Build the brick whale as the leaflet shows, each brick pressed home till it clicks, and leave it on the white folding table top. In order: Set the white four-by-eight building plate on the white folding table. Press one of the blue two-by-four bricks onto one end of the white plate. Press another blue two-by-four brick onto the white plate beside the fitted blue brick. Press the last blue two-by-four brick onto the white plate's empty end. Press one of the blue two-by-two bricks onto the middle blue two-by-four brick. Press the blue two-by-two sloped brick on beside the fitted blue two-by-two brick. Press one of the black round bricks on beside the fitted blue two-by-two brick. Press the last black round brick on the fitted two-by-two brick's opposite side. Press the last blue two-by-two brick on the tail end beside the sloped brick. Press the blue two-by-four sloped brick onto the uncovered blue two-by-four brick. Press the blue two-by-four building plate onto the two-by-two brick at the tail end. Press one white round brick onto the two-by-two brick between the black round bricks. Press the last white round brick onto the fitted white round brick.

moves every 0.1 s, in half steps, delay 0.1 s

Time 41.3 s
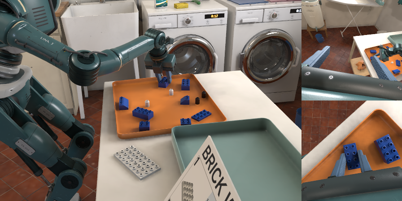C527 R509623531515591538593500463031e448577457 L479534609583550474468504405110e380532670

hold
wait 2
R500470500
R499440496
R496432469500502500500
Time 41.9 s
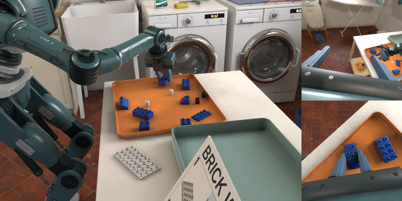C527 R509619531515591539593500463030e449576456 L479534609583550474468504405110e380532670

R492446440500506500500
R492470414500510500500
R489490399501512502500
R487500393501514502500
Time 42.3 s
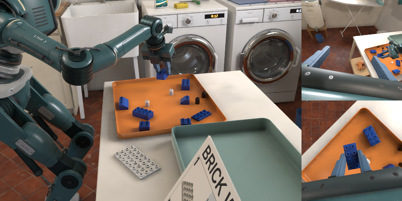C527 R507609517518591537591500458030e447572446 L479534609583550474468504405110e380532670

R485500394500514500500
R486500395500512500500
R486502395499512503500
R488502394499512503500
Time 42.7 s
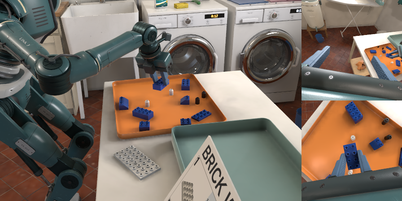C527 R504609494521591536586500449030e436571430 L479534609583550474468504405110e380532670

R487500393500512500500
R485500394500512500500
R487500393500512500500
R488502394498512501500
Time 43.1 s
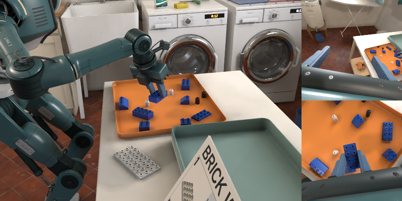C527 R501609471524591534581500441030e424567418 L479534609583550474468504405110e380532670

R488502394498514501500
R487502393500514500500
R487500393500512500500
R485500394501512502500
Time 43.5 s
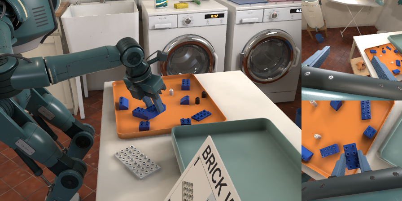C527 R498609448528591531575500433030e413562410 L479534609583550474468504405110e380532670

R485500394501514502500
R486500395500514500500
R485502394498512501500
R487500393498512501500
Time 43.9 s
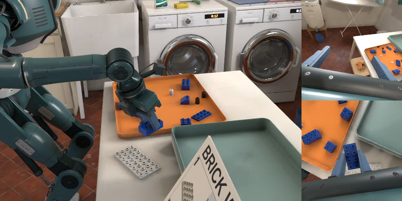C527 R495609425530591529568501427030e405558406 L479534609583550474468504405110e380532670

R486504395500512500500
R489520413500510500500
R491536434500508500500
R495546465
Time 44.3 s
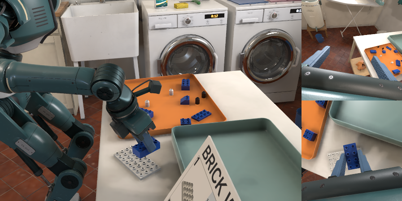C527 R493612404532591526562501421030e402556404 L479534609583550474468504405110e380532670

R498544487498502501500
R500530500
R500512500
R500502500
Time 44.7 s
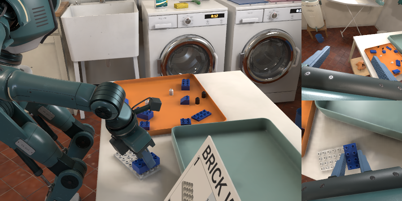C527 R493620401532591525561501420030e403559405 L479534609583550474468504405110e380532670

hold
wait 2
R502500499
R504502499
R504504499
